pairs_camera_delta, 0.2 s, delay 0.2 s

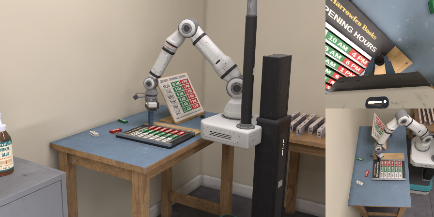R -68 74 2348, -1 97 23, -23 -23 95, 26. Base. Camera 669, 0 -97 -24

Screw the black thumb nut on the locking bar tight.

position x=+0 y=+0 z=+0 grip=+12 | base forward=+0 left=+0 turn_left=+0.0
